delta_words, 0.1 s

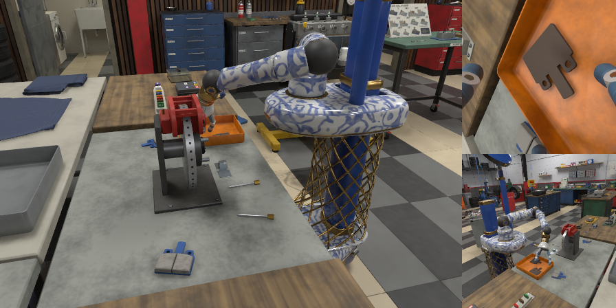R -141 464 1182, -34 73 59, 14 66 -74, 119, tips 0 -68 151, 58 34 151, -59 34 151. Base. Camera 1318, 0 46 89, 100 1 0

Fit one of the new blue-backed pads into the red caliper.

R right 0 open 23t500486496i512508496m488507496 B500500500
